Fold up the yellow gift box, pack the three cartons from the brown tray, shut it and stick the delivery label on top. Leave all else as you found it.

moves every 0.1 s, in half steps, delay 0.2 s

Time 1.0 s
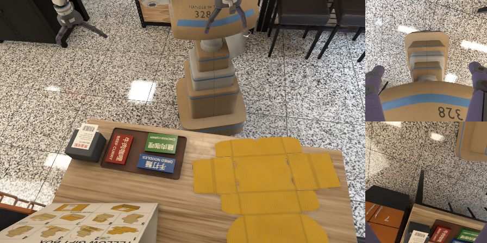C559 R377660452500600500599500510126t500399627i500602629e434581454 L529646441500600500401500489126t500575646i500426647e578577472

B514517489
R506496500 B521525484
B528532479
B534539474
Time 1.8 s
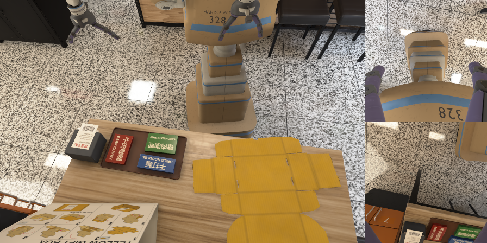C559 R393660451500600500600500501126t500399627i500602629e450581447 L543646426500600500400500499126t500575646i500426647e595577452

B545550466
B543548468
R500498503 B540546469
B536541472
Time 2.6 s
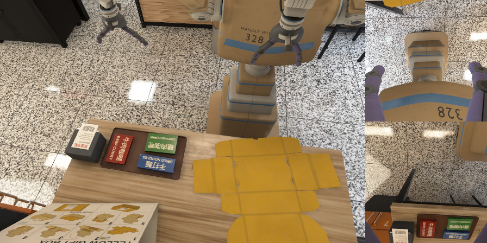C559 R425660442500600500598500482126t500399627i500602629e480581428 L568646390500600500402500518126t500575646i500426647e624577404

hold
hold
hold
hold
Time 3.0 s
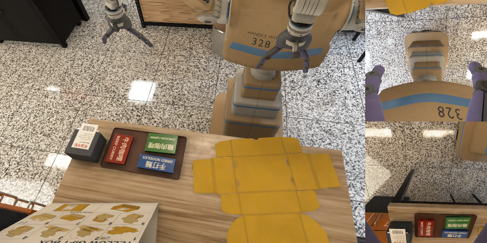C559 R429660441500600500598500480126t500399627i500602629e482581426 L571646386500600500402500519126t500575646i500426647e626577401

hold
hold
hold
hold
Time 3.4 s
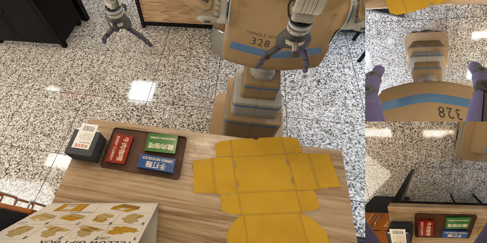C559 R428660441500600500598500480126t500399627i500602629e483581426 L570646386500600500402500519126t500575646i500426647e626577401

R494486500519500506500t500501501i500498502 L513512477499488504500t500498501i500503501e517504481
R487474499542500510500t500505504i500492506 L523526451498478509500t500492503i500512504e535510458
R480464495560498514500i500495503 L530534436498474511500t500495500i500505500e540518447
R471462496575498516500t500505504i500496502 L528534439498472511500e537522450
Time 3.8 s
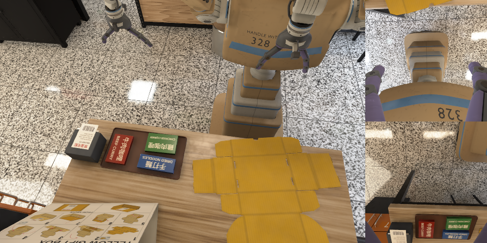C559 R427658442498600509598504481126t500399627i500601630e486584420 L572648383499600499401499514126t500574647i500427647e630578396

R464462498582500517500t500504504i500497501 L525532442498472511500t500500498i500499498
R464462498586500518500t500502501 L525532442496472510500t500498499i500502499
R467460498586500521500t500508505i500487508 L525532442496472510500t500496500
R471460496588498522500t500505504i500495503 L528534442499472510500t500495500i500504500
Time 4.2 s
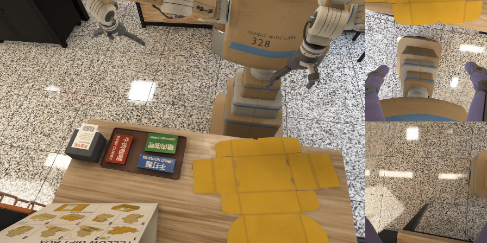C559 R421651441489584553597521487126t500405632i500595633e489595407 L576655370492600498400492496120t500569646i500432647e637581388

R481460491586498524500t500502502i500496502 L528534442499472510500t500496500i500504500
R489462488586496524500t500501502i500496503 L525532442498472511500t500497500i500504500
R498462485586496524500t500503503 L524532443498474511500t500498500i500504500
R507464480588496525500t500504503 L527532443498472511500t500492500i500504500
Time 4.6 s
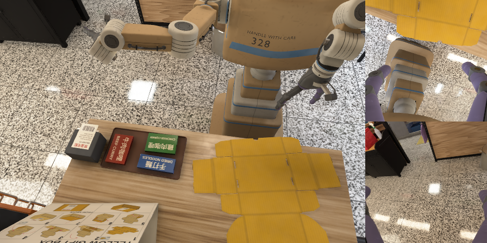C559 R414641440478527594591540510126t500410636i500588637e490629392 L582664355484599494405483473109t500563646i500438647e646589378

R521466468585494525500t500505504i500496503 L527532443498472511500t500496500i500504500
R536468457586494526500t500506503i500495503 L528534442499472513500t500493500i500504500
R556474440585492528500t500505503i500495503 L528534442499472513500t500499500i500504500
R575482425587492529500t500505503i500494503 L526534440499470513500t500494500i500509500
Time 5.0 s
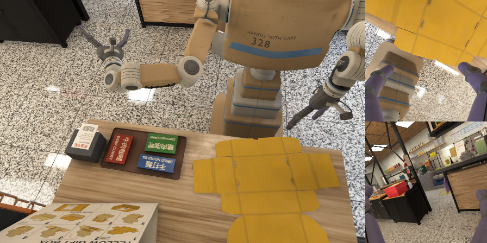C559 R415633435475472593584541535126t500414639i500584641e492656394 L586670344479597490413477457099t500557646i500442647e651594374

R587490414585492531500i500495503 L526532440499472513500t500494500i500504500
R593498411583494534500t500503502i500496503 L525532442499472513500t500493500i500504500
R597504407580496539500t500503502i500496502 L525534442499472513500t500494500i500504500
R594510404576498544500t500504502 L525532442499472513500t500495500
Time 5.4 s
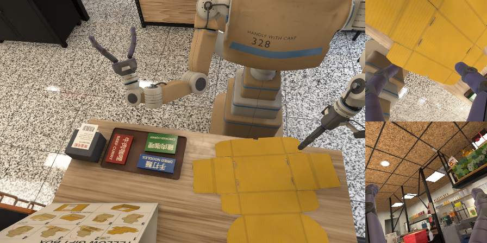C559 R429629419481420557574527562126t500420643i500578644e497689413 L591678331473595486426470440086t500552646i500449647e658602369

R587520403570498544500t500502501i500495502 L526532440499472513500t500495500i500504500
R584530403565498545500t500506502i500490504 L526534440499472516500t500495500i500504500
R581540403556498548500t500501501i500501500 L527534443499472516500t500500499i500504500
R580544402554496551500i500503499 L527534443499472516500t500495500i500504500
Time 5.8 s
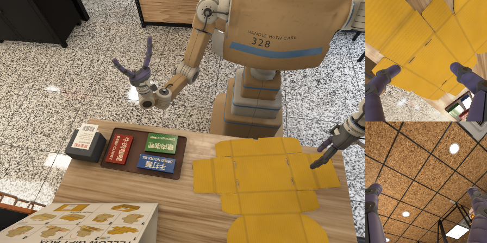C559 R449631397506400506566509574126t500424645i500573647e487701441 L596685318468592480443464426076t500545646i500452647e662610366

R577550399552494552500t500499500 L526534440499470516500i500504500
R574552402550494552500 L525534442499472516500i500505500
R570554404547494553500 L527532443499472516500i500505500
R570558404545494551500 L528534445499472516500t500499500i500502500
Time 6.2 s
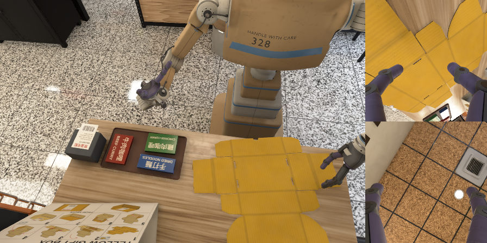C559 R466642375539413470562501579126t500425646i500573647e469693452 L601693305462589473464460416067t500540646i500457647e665619364

R566558411544494547500 L520536456498478514500t500494499i500508499
R565556416544496547500 L511540472499484510500t500499500i500501500
R564554420541496547500 L501544493500490506500t500501500i500501500
R561554426539498546500 L492544506
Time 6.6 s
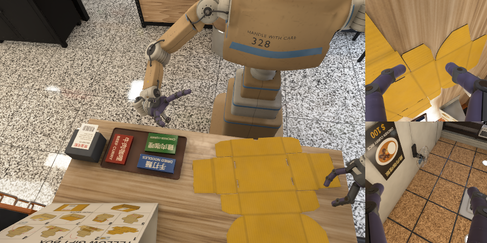C559 R482655354566444451558496582126t500426646i500574647e456678447 L606701293459585466485457411059t500537646i500461647e666628362

R558558429539500546500 L495528509
R559564432539500546500
R557566436535500542500
R554564443532500539500
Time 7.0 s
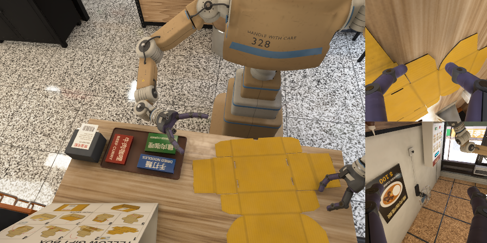C559 R497672335580487442557490581126t500426646i500574647e452661434 L605710292458584465490457410059t500538646i500463647e665634362

R554562446530500538500
R554562449529500537500
R551556457526500534500
R547548462523500531500
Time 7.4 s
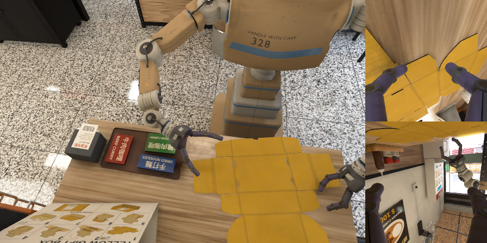C559 R506685324580517443559488580126t500426646i500574647e455656423 L605710292458584465490457410059t500538646i500463647e665634362

R543542466521502530500
R538536472520502529500
R533530476517502526500
R527526481513504522500
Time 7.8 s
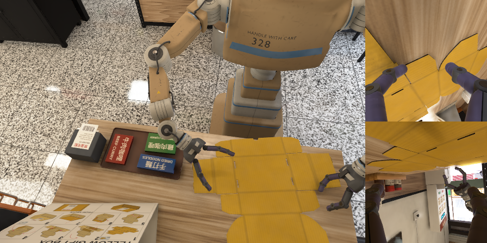C559 R517699314573546449562487577126t500426646i500574647e468649406 L605710292458584465490457410059t500538646i500463647e665634362

R521532495508504512500
R513540509503502505500
R509538514
R506528511
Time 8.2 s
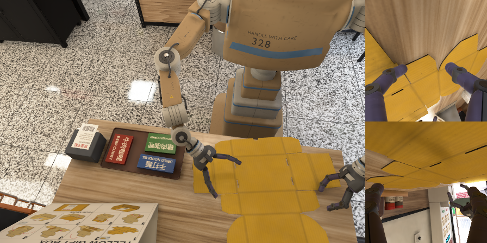C559 R522707311565559452565489575126t500426646i500574647e474649401 L605710292458584465490457410059t500538646i500463647e665634362

R505514507
hold
hold
hold
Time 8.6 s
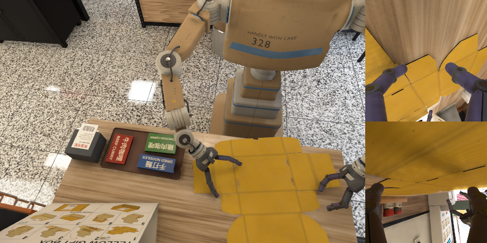C559 R523712312565559452565489575126t500426646i500574647e475652401 L605710292458584465490457410059t500538646i500463647e665634362

hold
R502496504 L502496504
R502494507 L502494504
hold
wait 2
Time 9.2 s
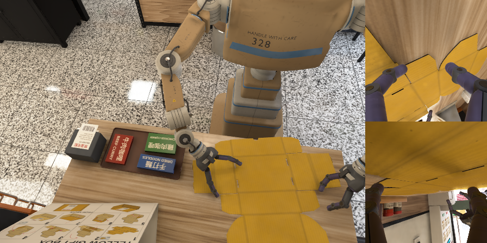C559 R523712313565559452565489575126t500426646i500574647e474651402 L605710292458584465490457410059t500538646i500463647e666634362

L500498503
R504502501 L499502501
R506506500 L500506500
R506508500 L501508499
R504506501 L501508499
R504506501 L500508500
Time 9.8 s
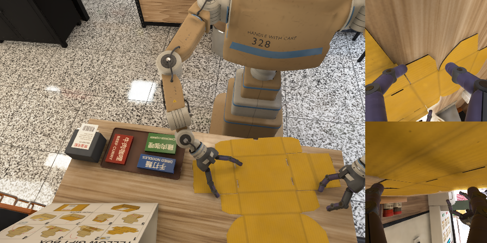C559 R524713312565559452565489575126t500426646i500574647e476652401 L605711292458584465490457410059t500538646i500463647e665635361

R503506503 L499508501
R503506503 L499506501
R500494503 L500496503
R500494503
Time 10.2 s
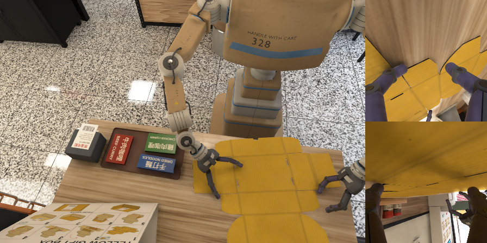C559 R524715312565559452565489575126t500426646i500574647e477653401 L605713291458584465490457410058t500538646i500463646e664636361

L501496501i500498500
hold
hold
hold
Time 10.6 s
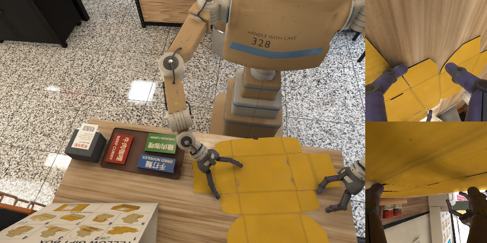C559 R524715312565559452565489575126t500425646i500574647e477653401 L605713291458584465490457410059t500538646i500463646e664636361

R505500507 L499498504499500501500
R508502512 L496500504
R507502531501498499500 L495502506
R504500549503498497500 L493502510i500498501
R502500564505498497500 L496502523500502500500
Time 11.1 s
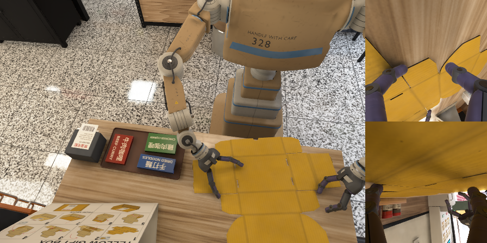C559 R525715314565559452565490576126t500424645i500574647e474654402 L604713291457583464490457410058t500538646i500464646e664636361

R502498569507498498500t500502501 L498500536i500496501
R501498571507496498500t500503501 L500500543503502500500i500494501
R502498569505496497500 L501500544506502500500i500493501
R504498568505498497500t500503501 L502502542i500492501
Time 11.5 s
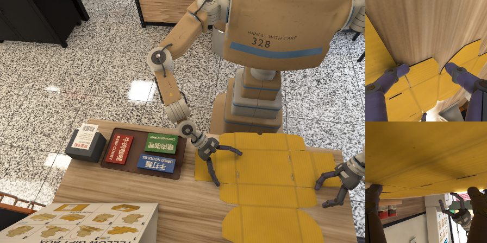C559 R526715325566559454564488576126t500424645i500574647e466654409 L604713296457583465490457410055t500538646i500466646e667636362

R504498568507498498500 L502502542503502500500i500492501
R504498568507498498500t500503501 L501502544504504498500i500491501
R504498568505498497500 L501502544506502500500i500490501
R505500569505498497500 L501502544504502501500
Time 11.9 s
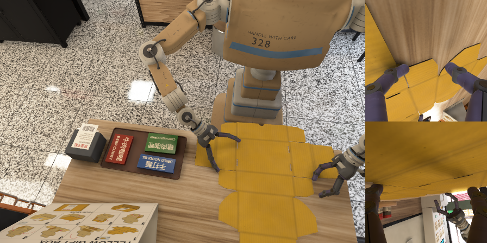C559 R526714341567560457563485576126t500425646i500574647e456654420 L604713306457585468488460409056t500538646i500466646e673635363

R505500566505498497500 L501502541503502500500i500489501
R504500544505498497500t500502501 L502502528
Li500489501
Li500489500
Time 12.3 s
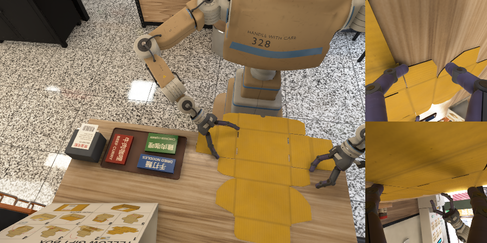C559 R527714352568560458562483577126t500425646i500574647e452654427 L603713313457585470487461409057t500538646i500464647e676635364

hold
R500500503 L500498506
R494490500 L498474511503496500500
R488480495 L494452519504488501500
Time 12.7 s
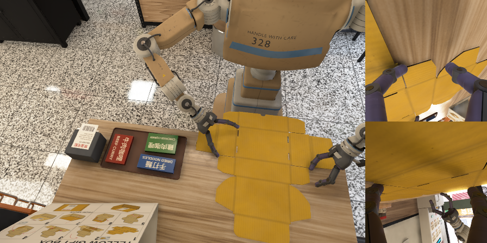C559 R527714353568560459562483577126t500426646i500574647e452654428 L603713313457585471487462409060t500538646i500462646e676634364

R485472492 L486458533506478503500i500501500
R484472494t500499500 L479484548509468502500i500507500
R484474491501500499500 L475498552511464502500i500508500
R485476487t500498499 L476500551511464502500e465492491
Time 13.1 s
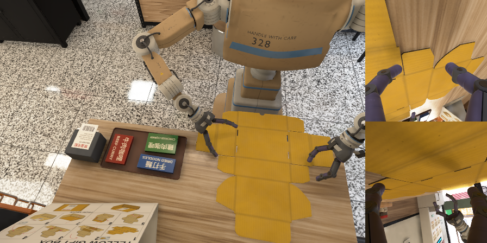C559 R524709351569560459562481577126t500427647i500574647e451651429 L601706319460586468502466406065t500538646i500457647e676631365

R489480485501502496500 L476498551511466502500
R490484481500502494500 L476498551511466502500
R490490478500502492500e506498487 L475500552511464502500
R493492475499504489500 L475500552510462501500
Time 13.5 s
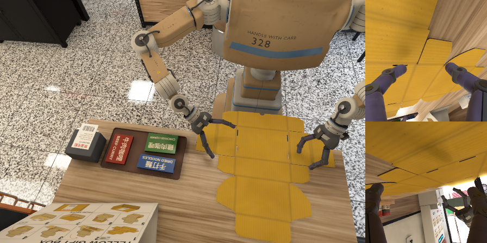C559 R521706348570559459562479576126t500425646i500574647e451650428 L596707329466588466524473407060t500538646i500462647e672630363

R493494475499504489500 L476500551510464501500
R493492475501504490500 L476498551510464504500
R496494475501504490500 L477500552510464504500e435482498
R496494475498504490500 L477500552511464502500e429468504
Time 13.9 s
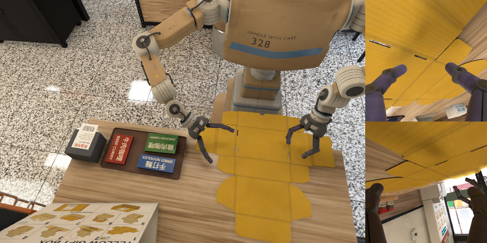C559 R519705343573553458562475575126t500425646i500574647e452650426 L591707339474590464548480415059t500538646i500462647e661629361

R494494473498504490500 L476500551511464502500e428466508
R494494473501504490500 L476500551511462502500e431472511
R494494473501504490500 L479498551511462502500e433472515
R494496473499504489500 L477500552511464502500e436476518
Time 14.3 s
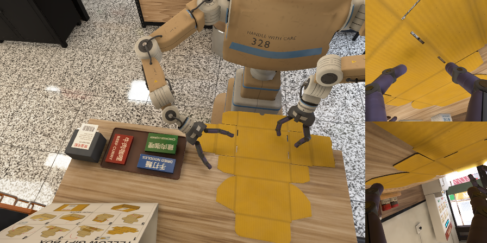C559 R517704336576547456561469573126t500425646i500574647e455652422 L585708351483592465572488431059t500538646i500462647e643622363

R494494473499504489500 L477500552511464502500e439478520
R494494473501504490500 L477498552511464502500e442478523
R494494473500504492500 L477498552513464504500e443480527
R494494473500504492500 L477500549511464502500e450484525
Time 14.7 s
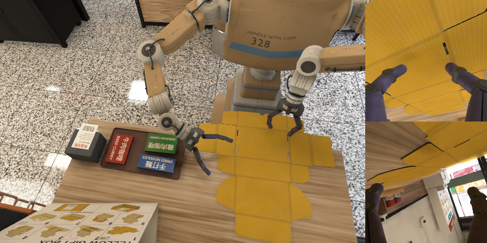C559 R515703330579541454560464571126t500425646i500574647e458654418 L580708362490595469588494452059t500538646i500462647e630616367

R496494475501504490500 L479502548511466502500e457496521
R494494473499504489500 L480508546510468504500
R496494475499504489500 L489528530506480503500
R496494475501504490500 L497544516503490500500
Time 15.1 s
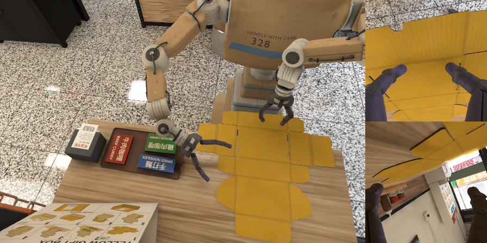C559 R514702324581536453559460570126t500425646i500574647e461656415 L575709371495596474596498473059t500538646i500462647e622614371

R494494473501504490500 L500546506
R499494475500504492500 L501536501
R520500480498504493500 L503518500
R542504486
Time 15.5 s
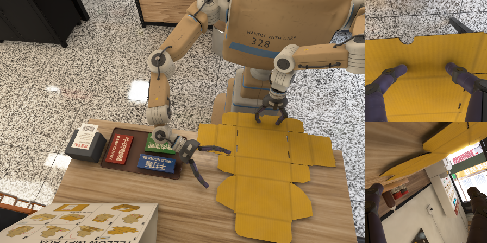C559 R512702318582529451557455568126t500425646i500574647e466658410 L574718374497597476598498481059t500538646i500462647e616621372

R553506491 L501498501
R555508493499500499500 L501498501
R556510491500500497500
R552508490
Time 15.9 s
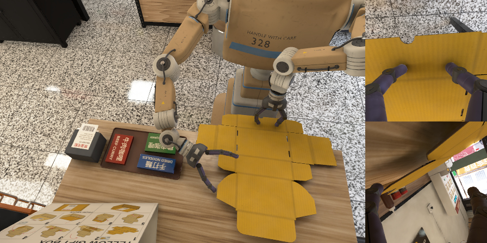C559 R521703315582527450557454568126t500425646i500574647e471661407 L574719374496597476598499480059t500538646i500462647e616622372

R531502495
R513498501
hold
hold
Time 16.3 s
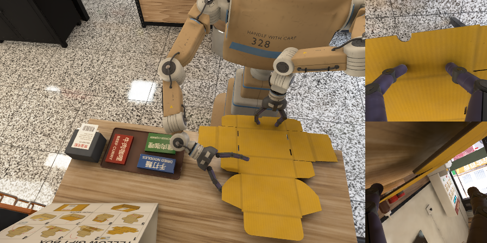C559 R529705313583526450556453568126t500425646i500574647e476663405 L574720374496597476598499480059t500538646i500462647e616623372

R503496503
hold
hold
R504496504 L504498501
hold
R503496503
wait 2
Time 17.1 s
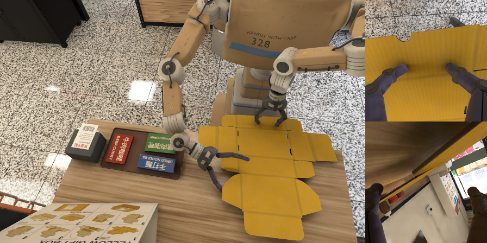C559 R529705313582526450556453568126t500425646i500574647e476664405 L574719374496597476598499480059t500538646i500462647e616623371

L500474492499500501500
L498450482495500503500
L495444466490500502500
L492458449485500502500
L486472429480500504500e502484504
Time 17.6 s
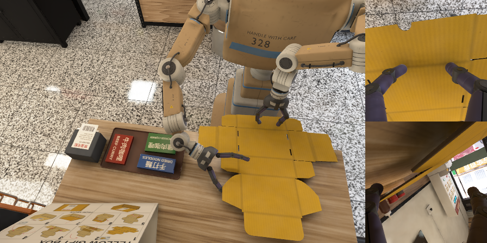C559 R529705313583526450556453568126t500425646i500574647e476663405 L573712369495596472598499480059t500538646i500462647e618617372

L484486413476500506500e499496501
L485498414476500506500e494508500
L488512430479500505500
L492528455483500504500
